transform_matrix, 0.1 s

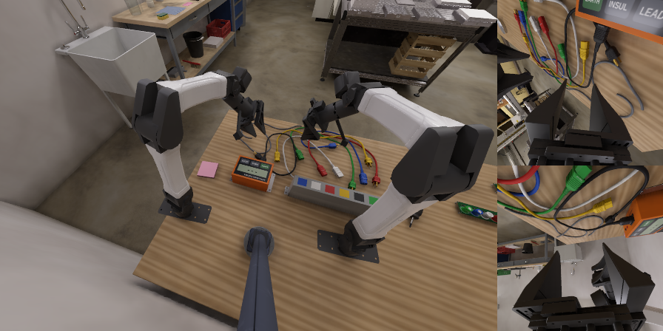R 426 -111 149, 19 67 -72, -97 22 -6, 75. L 382 74 141, 15 -62 -77, 11 78 -61, 45. Camera -91 15 632, 54 12 -84, 21 -98 0
right matrix: -0.115 -0.975 0.193 0.426 -0.711 0.216 0.669 -0.111 -0.694 -0.060 -0.718 0.149; gripper: 0.075
left matrix: -0.982 0.115 0.147 0.382 -0.002 0.783 -0.623 0.074 -0.187 -0.612 -0.769 0.141; gripper: 0.045

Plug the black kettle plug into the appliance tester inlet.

done
